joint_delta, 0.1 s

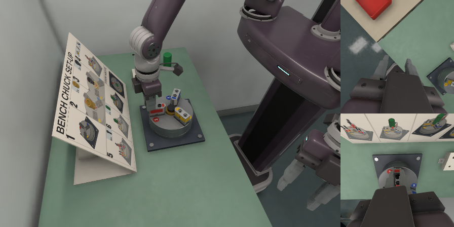R joints -16 46 27 69 0 38 15, 515 -59 128, 0 0 -100, 1 -100 0, 16. L joints 30 2 33 128 -13 -2 13, 337 348 229, 31 17 -94, 49 -87 1, 48. Torso joints 813. Base. Camera 633 372 624, -26 -58 -77, -93 37 4

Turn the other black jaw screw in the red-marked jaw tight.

R494502499497499503204500 L500500499500500500500500 B500500500
